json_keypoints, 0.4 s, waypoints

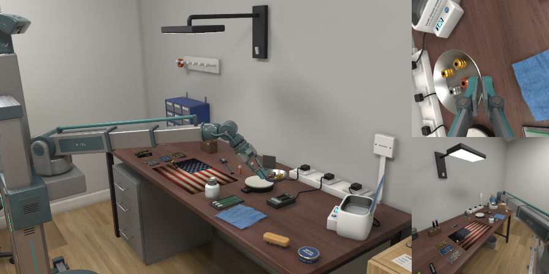R 703 -702 185, 40 -45 -80, -82 20 -53, 5. Base. Camera -281 -1808 786, 52 80 -28, 83 -55 -3
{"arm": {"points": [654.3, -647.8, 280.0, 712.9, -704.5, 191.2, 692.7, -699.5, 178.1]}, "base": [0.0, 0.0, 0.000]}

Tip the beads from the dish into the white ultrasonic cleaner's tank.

{"arm": {"points": [654.3, -646.7, 280.3, 711.3, -703.2, 190.5, 694.8, -699.2, 179.7]}, "base": [0.0, -13.2, 0.000]}
